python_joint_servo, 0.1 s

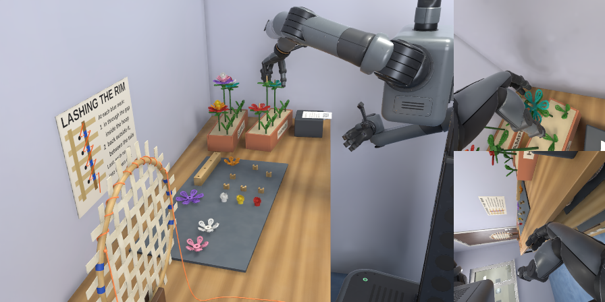R joints -43 15 -10 111 -75 83 -160, 217 -57 941, -34 83 44, 64 55 -53, 50, tips 17 13 124, 27 79 125, 6 80 125, -16 80 121. L joints 109 19 -96 63 -89 50 -134, 591 -195 1060, 0 -1 -100, -90 44 0, 83, tips 17 4 124, 28 -96 125, 6 -95 125, -13 -42 58. Torso joints 682. Base. Camera -25 1328 1491, 45 -79 -41, -88 -47 -5
right.servo_j([-0.756, 0.267, -0.177, 1.936, -1.314, 1.441, -2.795])
right.gripper.move(0.050)
right.move_thumb(0.017, 0.013, 0.124)
right.move_index(0.027, 0.079, 0.125)
right.move_middle(0.006, 0.080, 0.125)
right.move_ring(-0.016, 0.080, 0.121)
left.servo_j([1.895, 0.339, -1.668, 1.104, -1.546, 0.869, -2.346])
left.gripper.move(0.083)
left.move_thumb(0.017, 0.004, 0.124)
left.move_index(0.028, -0.096, 0.125)
left.move_middle(0.006, -0.095, 0.125)
left.move_ring(-0.013, -0.042, 0.058)
torso.move(0.682)
base.move(0.000, 0.000, 0.000)

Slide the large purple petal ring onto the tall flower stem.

right.move_middle(0.006, 0.081, 0.125)
left.gripper.move(0.091)
left.move_thumb(0.017, 0.007, 0.124)
left.move_index(0.028, -0.101, 0.125)
left.move_middle(0.006, -0.101, 0.125)
left.move_ring(-0.013, -0.041, 0.063)
